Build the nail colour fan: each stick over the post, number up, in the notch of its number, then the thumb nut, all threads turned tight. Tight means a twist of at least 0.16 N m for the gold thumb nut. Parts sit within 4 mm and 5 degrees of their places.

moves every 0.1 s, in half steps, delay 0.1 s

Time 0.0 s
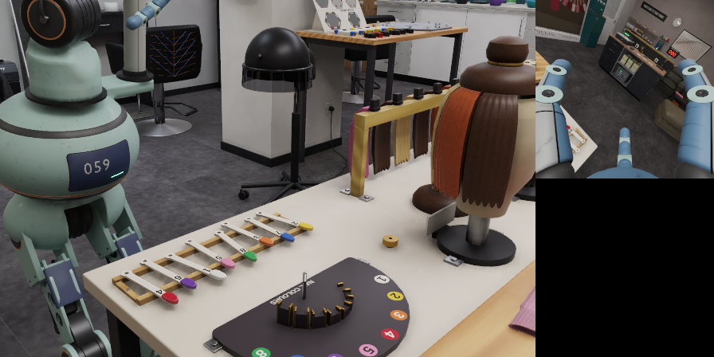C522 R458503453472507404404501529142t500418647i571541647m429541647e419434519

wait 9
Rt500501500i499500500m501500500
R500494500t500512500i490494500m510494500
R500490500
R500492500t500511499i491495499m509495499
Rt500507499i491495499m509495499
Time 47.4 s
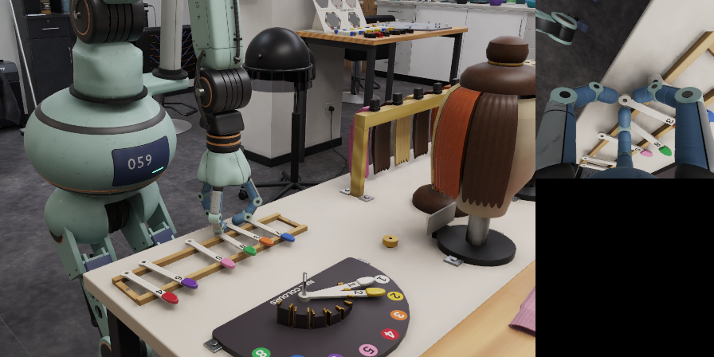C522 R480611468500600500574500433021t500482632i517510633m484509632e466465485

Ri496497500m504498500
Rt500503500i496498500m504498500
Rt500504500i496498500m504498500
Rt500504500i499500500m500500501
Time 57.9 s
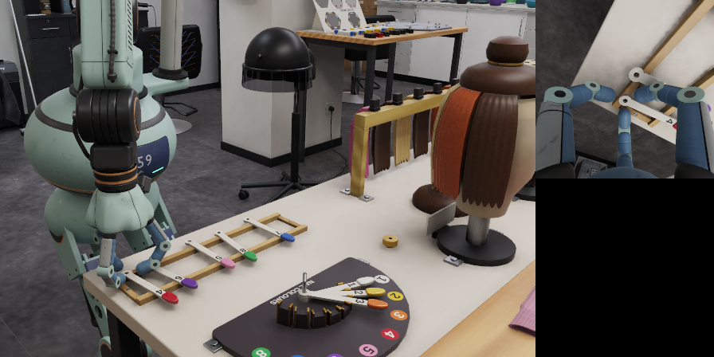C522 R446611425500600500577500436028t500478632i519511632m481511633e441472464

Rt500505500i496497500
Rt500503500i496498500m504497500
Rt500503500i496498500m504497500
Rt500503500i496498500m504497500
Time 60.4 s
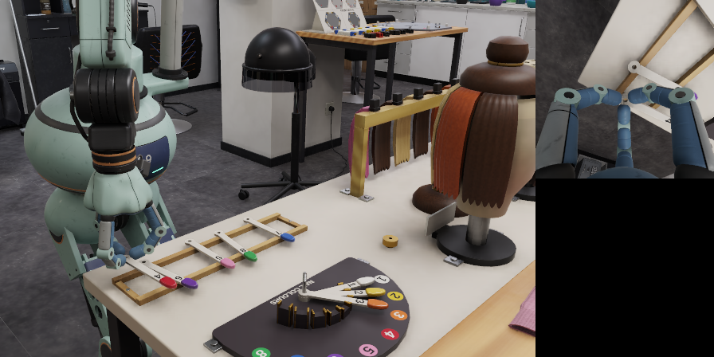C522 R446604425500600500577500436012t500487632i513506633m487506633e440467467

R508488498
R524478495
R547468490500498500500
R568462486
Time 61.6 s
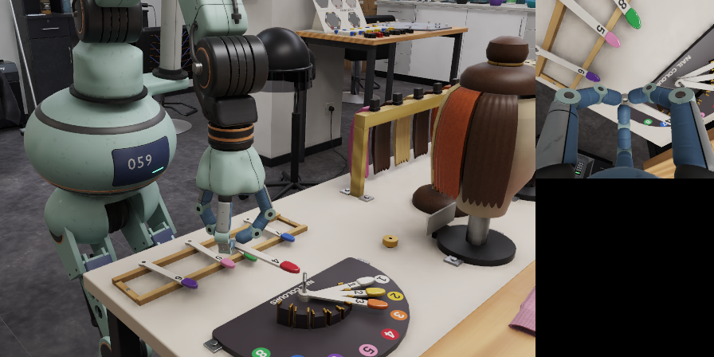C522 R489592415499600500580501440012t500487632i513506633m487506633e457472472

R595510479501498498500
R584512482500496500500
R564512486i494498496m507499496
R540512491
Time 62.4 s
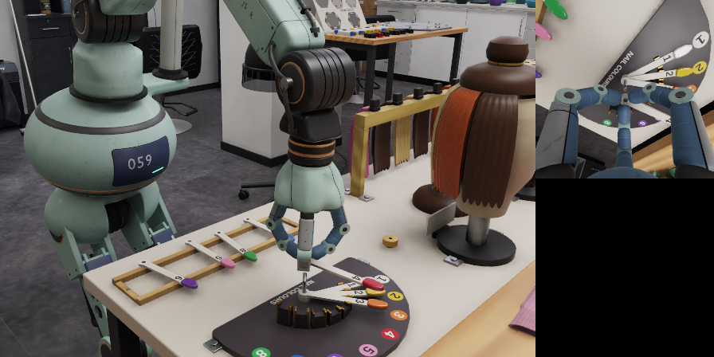C522 R512595410499600501581502441012t500487632i513506633m487506633e469489469

hold
hold
R500514500499500497500
R500526500498500496500
R500524500m507499497
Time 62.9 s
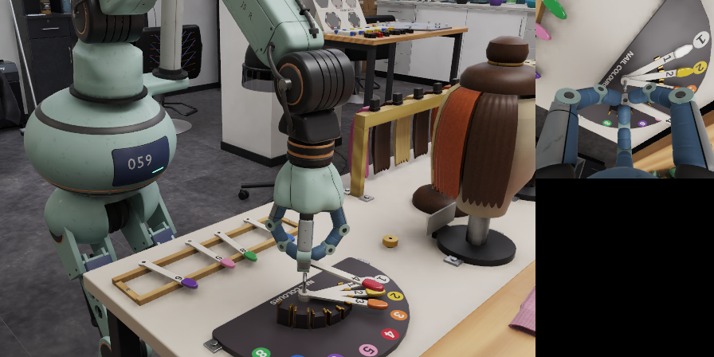C522 R512596410499600501581501441012t500487632i513506633m487506633e469489469

R500512500
R500506500
R497504501
R499506502
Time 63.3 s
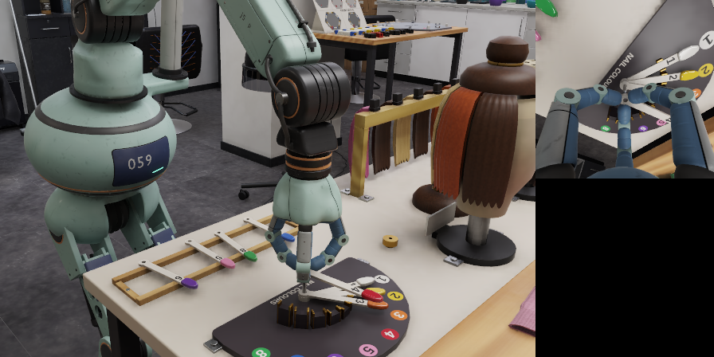C522 R512600410500600500581500441012t500487632i513506633m488506633e469490468

R500506500i493498496
hold
hold
Rm507499496
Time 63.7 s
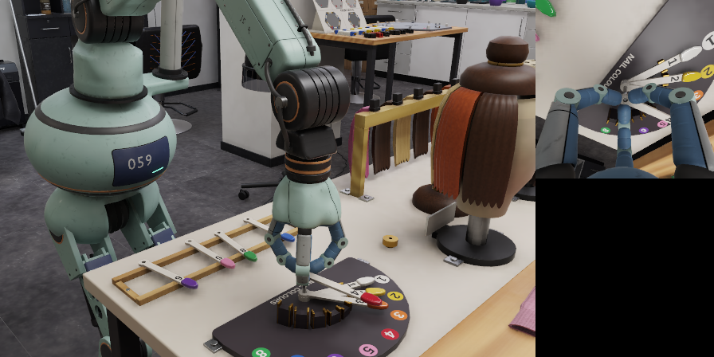C522 R512601410500600500581500441012t500487632i513506633m488506633e469491468

hold
R500502500
R500512500
R500524500
R500528500498500499500
R500526500t500501500
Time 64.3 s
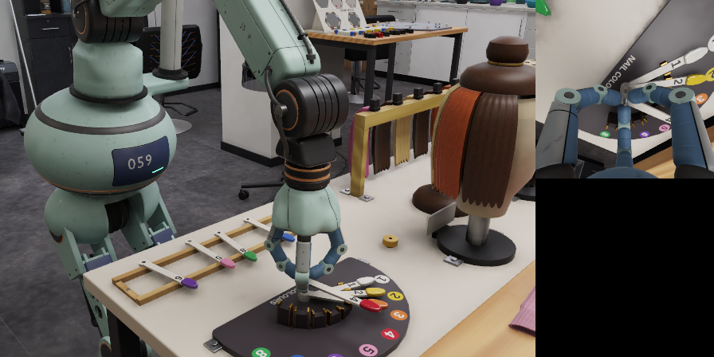C522 R512604410500600500581500441012t500487632i513506633m488506633e470493468

R500518500
R500512500
R500506500
hold
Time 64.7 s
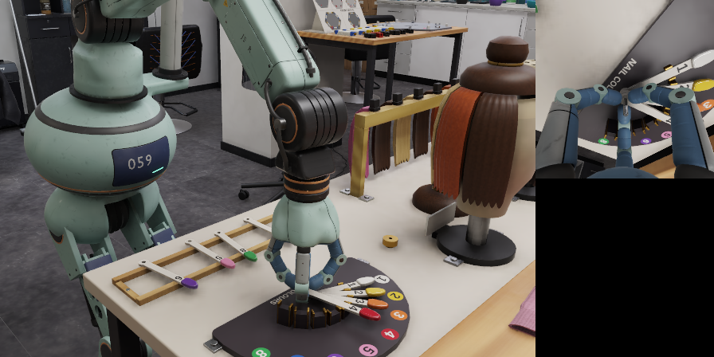C522 R512608410501600499581499441012t500487632i513506633m488506633e470495467

hold
Ri496499498m504499498
Rt500500499i499500500m501500500
Rt500498500i502501500m498501500
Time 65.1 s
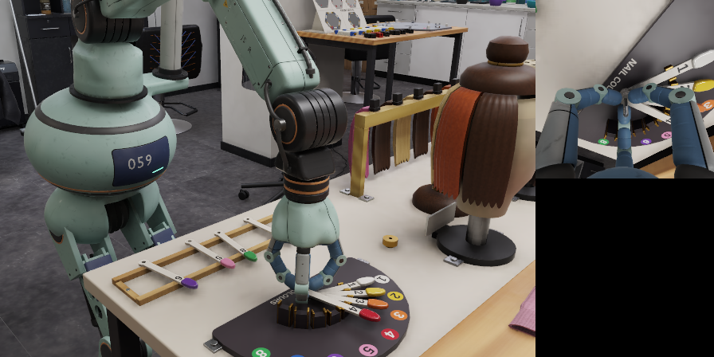C522 R512608410501600499581499441012t500487632i513506633m488506633e470495467

Rt500495500i504502500m496502500
Rt500492501i507505500m492505500
Ri505504500m494504500
Rm496503499
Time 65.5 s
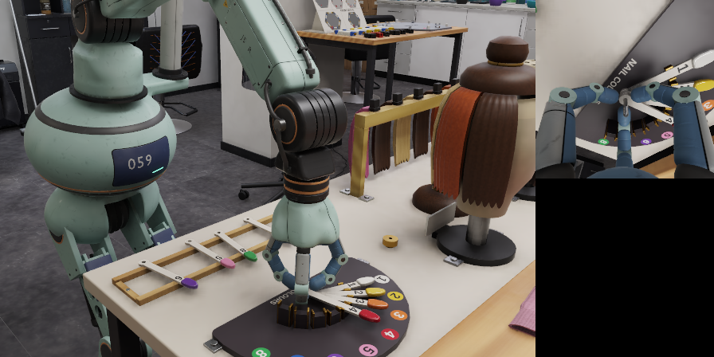C522 R512608410501600499581499441023t500481632i517509633m483509633e470495467

Rt500498500m499501499
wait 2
R500492500
R500478500
R492462507
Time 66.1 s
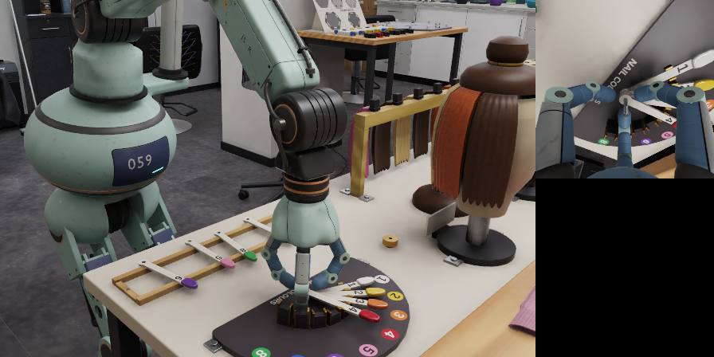C522 R512608410501600499581499441028t500478632i519511633m481511632e470495467

R477452519500502500500
R458454536500504500500
R438470554502506501500
R428486565502508501500
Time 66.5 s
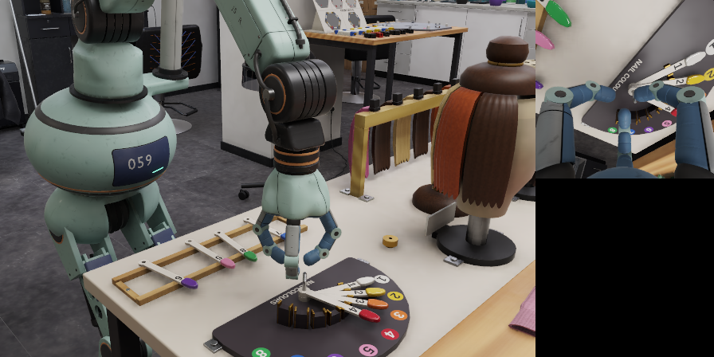C522 R508599414501600499580498440028t500478632i519511633m481511632e467483471

R423494569502510501500
R423498569502510501500
R420502569502510501500
R421508568502508501500
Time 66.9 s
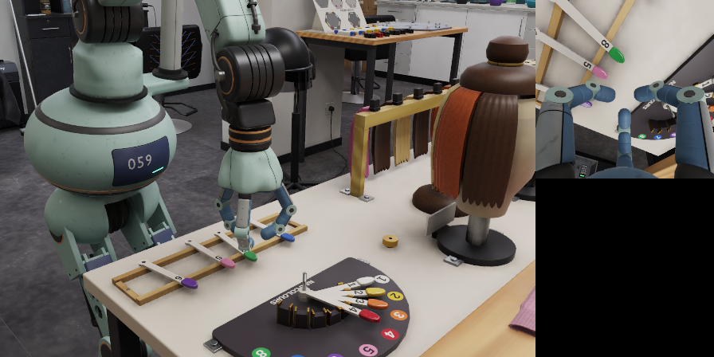C522 R493597427501600499576499435028t500478632i519511633m481511632e460469477

R424512567501508503500
R428516565501508503500
R433520560502508501500
R444522549502506501500
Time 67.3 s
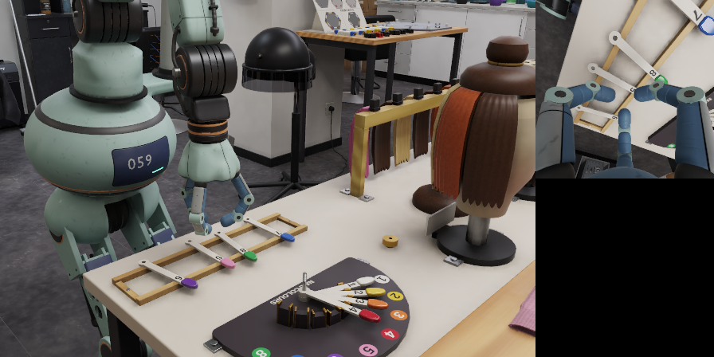C522 R475599443500600499572499430028t500478632i519511633m481511632e455461480

R463522532
R481516517
hold
hold
